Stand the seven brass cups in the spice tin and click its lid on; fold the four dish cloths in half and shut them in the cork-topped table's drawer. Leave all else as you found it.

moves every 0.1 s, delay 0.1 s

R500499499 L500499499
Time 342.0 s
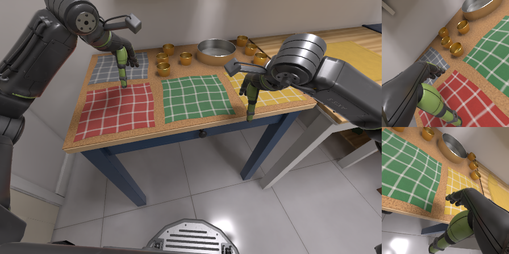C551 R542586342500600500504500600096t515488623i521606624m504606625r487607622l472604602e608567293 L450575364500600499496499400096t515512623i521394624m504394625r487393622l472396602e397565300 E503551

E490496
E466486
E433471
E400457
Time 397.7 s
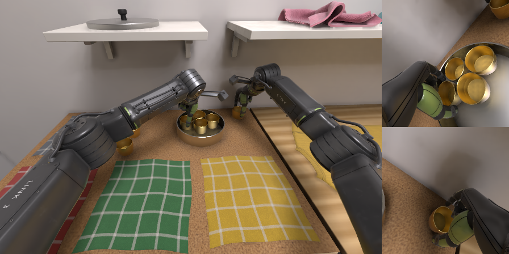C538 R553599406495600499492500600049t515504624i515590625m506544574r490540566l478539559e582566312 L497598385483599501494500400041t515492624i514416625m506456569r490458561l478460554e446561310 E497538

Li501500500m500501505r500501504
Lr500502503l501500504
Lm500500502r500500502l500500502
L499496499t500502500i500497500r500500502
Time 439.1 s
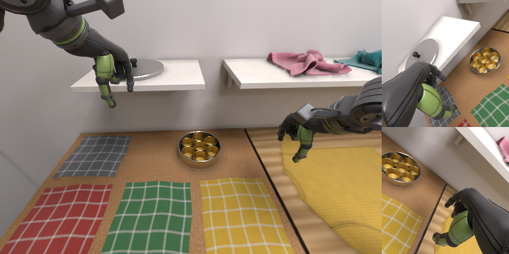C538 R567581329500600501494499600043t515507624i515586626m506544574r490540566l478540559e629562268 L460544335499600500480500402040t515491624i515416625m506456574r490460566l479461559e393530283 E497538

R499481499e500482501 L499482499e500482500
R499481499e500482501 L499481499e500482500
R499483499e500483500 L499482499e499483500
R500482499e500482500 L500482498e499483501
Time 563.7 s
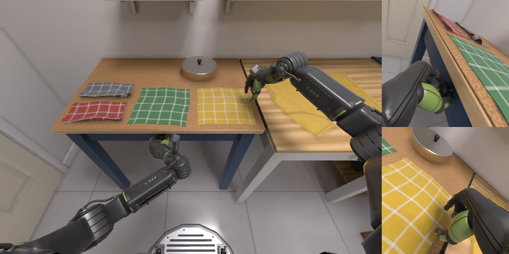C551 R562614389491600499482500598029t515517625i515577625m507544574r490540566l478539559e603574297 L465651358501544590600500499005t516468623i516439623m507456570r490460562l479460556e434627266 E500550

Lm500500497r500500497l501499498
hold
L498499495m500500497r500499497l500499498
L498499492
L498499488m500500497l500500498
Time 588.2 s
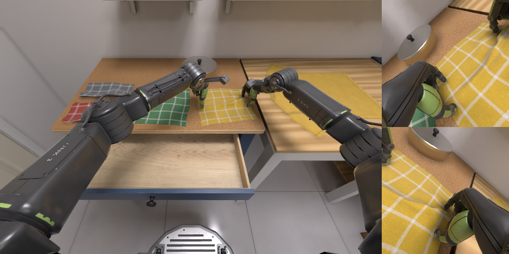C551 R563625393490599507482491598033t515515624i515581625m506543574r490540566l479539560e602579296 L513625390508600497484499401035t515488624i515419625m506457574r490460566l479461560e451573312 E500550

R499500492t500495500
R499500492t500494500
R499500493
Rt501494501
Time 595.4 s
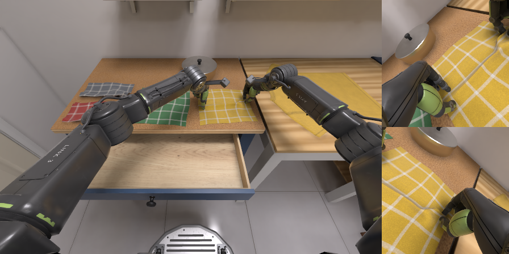C551 R563626393491600498481500598000t516544621i516560623m506544563r490541557l478541552e599578299 L514627389509600497483499401012t515481624i517450625m506457575r490460566l479461560e451574312 E500550

Rt500503500i500497499r500501499 Lt501486498i502509497m500500497r500500497l500500497
Ri501496499 Lt500496500i500501500m500500499r500500499l500500499
R499499499t500504499r500501499 Lt500495500m500500501r500500501l500500501
Ri501495499 Lt499497501
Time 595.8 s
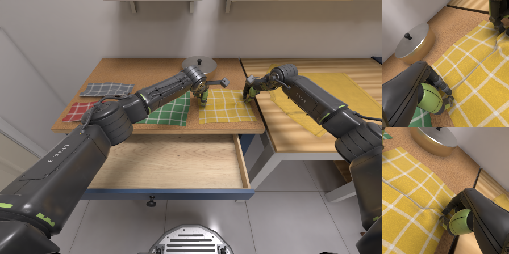C551 R563626393491600498481500598000t516544622i516560624m506545562r490542556l478542551e599578299 L514627389509600497483499401001t516472624i518455624m506457573r490460565l479461559e451574312 E500550

Lt499495501
Lt500494500
Rt500504499 Lt500492500
Lt500491499
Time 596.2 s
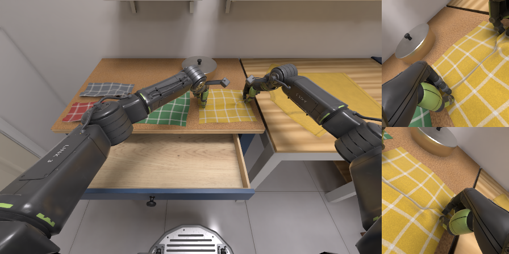C551 R563626394491600498481500598000t516544622i517560624m506545562r490543556l478542551e599578299 L514627389509600497483499401000t515469625i518454624m506457574r490460566l479461560e451574312 E500550

Lt500493499
Ri500494498 Lt500492498i501503499m500500499
Lt500489497i501508497m500500497r500500498l500500498
Rt500505498 Lt501486495i502511495r500500497l501500497
Lm500500497
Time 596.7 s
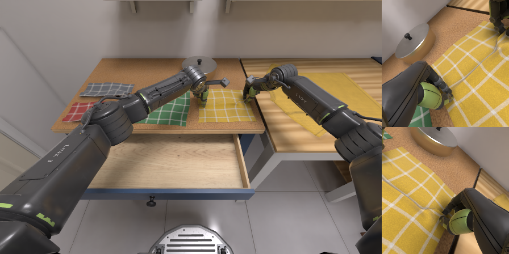C551 R563626394491600498481500598000t516545622i516560624m506545562r490543556l478542551e599578299 L514627389509600497483499401000t515465625i518455624m506456572r490460565l479461559e451574312 E500550

Lm500500497r500500497l501500497
Lm500500497r500500497
L499497499m500500497l500500498
L499494499m500500497r500500497l500500498
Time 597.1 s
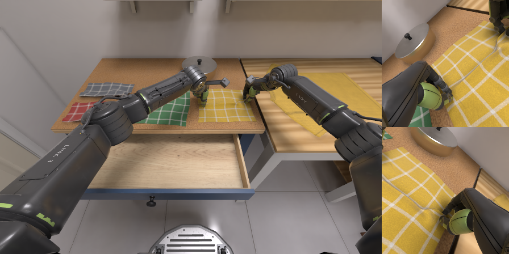C551 R563626393491600498481500598000t516545622i516560624m506545562r490543556l478542551e599578299 L514627389509600497483499401000t515464624i518455624m506456568r491460561l479461555e451574312 E500550

L499490499m500500497l500500498
L499488499501500500500m500500497r500499497l500499498
L499488499m500500497l500499498
L499490498m500499498r499499498
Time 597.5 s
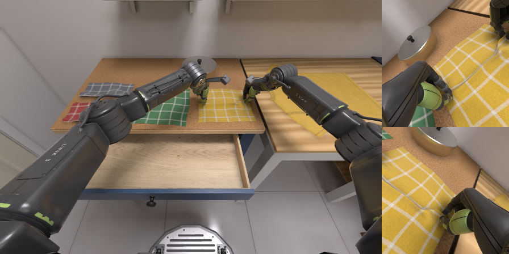C551 R563626393491600498481500598000t516545622i516560624m506545562r490543556l478542551e599578299 L513623389508600498483499401000t515464624i518455624m506456565r491460558l479460553e450573312 E500550

L499493498m500499498r499499499l500499499
Li501506497m500499499r499499499l500499499
Lr500498499
Lt501495499i500499500l500499499
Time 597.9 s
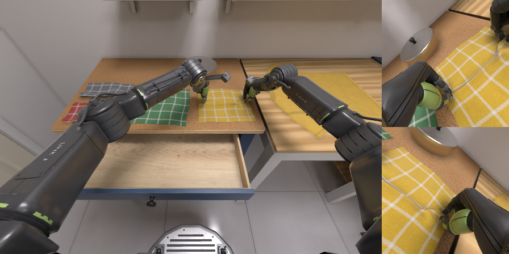C551 R563626393491600498481500598000t516545622i516560624m506545562r490543556l478542551e599578299 L513621389508600498483499401000t515463624i517453624m506455563r490458556l478459551e449572312 E500550

Lt501496499m500500502r500499501l500500501
Lt501499500i500498501r500500502
Lt500508500i499488502m500501505r500502503l501501504
L499499500t500517500i498477501m500502508r500501505l501502506
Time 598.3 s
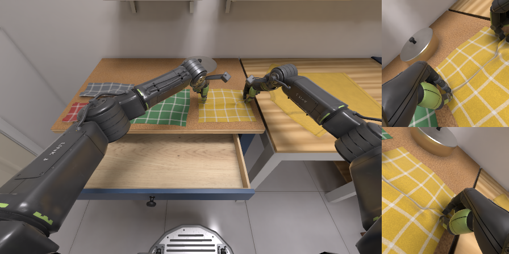C551 R563626393491600498481500598000t516545622i516560624m506545562r490543556l478542551e599578299 L513621389508600498483499401000t515463624i517450625m506455565r490458558l478459552e449572312 E500550

Lt500519500i498474500m500501508r500502508l500501503
L499498500499500500500m500500506r500501506l500500502
Lm500500502r500501503l500500502
Li500498500m500500501r500500501l500500502
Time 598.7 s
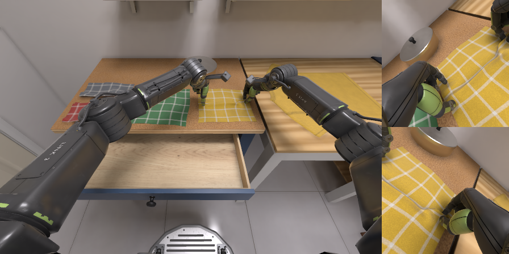C551 R563626393491600498481500598000t516545622i516560624m506545562r490543556l478542551e599578299 L514621389508600497483498401026t515482624i515424626m506457574r490460565l478460557e450572312 E500550

L499499500
L499499500499500500500i500501500l500500501
hold
L499498499e502494501
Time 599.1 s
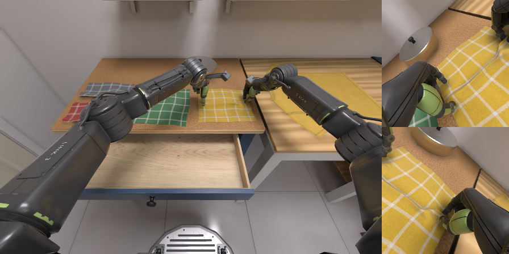C551 R563626393491600498481500598000t516545622i516560624m506545562r490543556l478542551e599578299 L514621390508600496483497401028t515483624i515423626m506457574r490460566l478460559e451571312 E500550

L499498500499500500500l501501501e504492501
Le504493501
hold
L499499499500500500500
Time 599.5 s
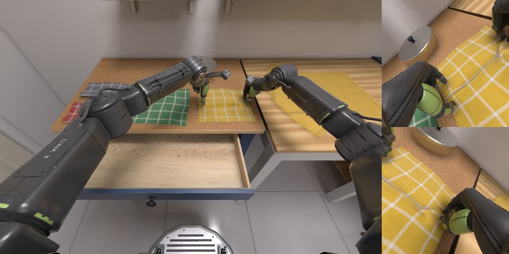C551 R563626393491600498481500598000t516545622i516560624m506545562r490543556l478542551e599578299 L513621390508600495483496401028t515483624i515424626m506457574r490460566l479461560e452569313 E500550

L499499499e504494501
L499499499499500500500
hold
L499499499
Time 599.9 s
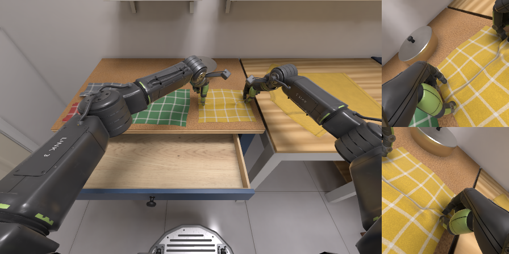C551 R563626393491600498481500598000t516545622i516560624m506545562r490543556l478542551e599578299 L513621390508599494484495401028t515483624i515424626m506457574r490460566l479461560e452567313 E500550

hold
hold
L499500500t500495500i500506500
L499501502
L499502502
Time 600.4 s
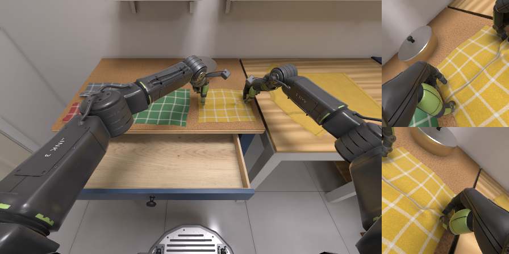C551 R563626393491600498481500598000t516545622i516560624m506545562r490543556l478542551e599578299 L513622391508599494483495401024t515481624i515426626m506457574r490460566l479461560e453567313 E500550

L499502502t500497500i500504499
L499503502t501490499i501511498m500500498r500500498l500500498
L499503501t500498500i500503500m500499500r499500500l500500499
L499504500t500501500i500497500m500500501r500500501l500500501
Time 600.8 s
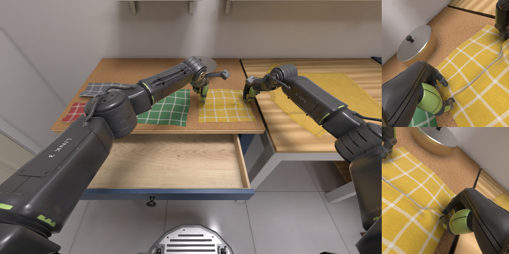C551 R563626393491600498481500598000t516545622i516560624m506545562r490543556l478542551e599578299 L513623392508599494483495402013t515474624i516435624m506457573r490460565l479461559e455568312 E500550

L499504499l500500501
L499505499m500500501
L498505498
L499504498
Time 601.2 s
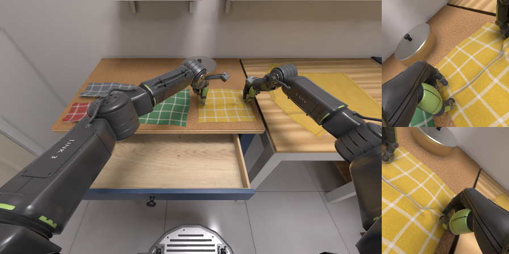C551 R563626393491600498481500598000t516545622i516560624m506545562r490543556l478542551e599578299 L513626393508599494483495401019t515477624i516430625m506457574r490460566l479461560e456569312 E500550

L499503499
L499502499
Li499499501
hold
hold
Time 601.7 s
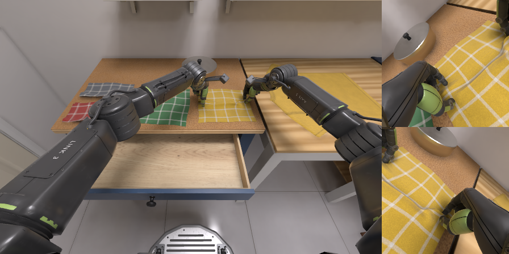C551 R563626393491600498481500598000t516545622i516560624m506545562r490543556l478542551e599578299 L514627393508599494483496401019t515477624i515430625m506456574r490460566l479461560e457570312 E500550

L498501496
L498501495
L498501494i500499500
L498502493
